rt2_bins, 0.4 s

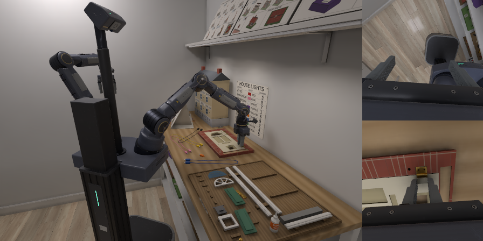R 380 -620 921, 0 0 -100, -82 -57 0, 21. L 322 310 1230, 0 0 -100, 0 -100 0, 110. Base. Camera -807 -672 1471, 89 34 -32, 34 -94 -3

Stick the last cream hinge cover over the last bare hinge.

0 129 128 125 128 128 128 255 128 128 128 128 128 128 0 128 128 128
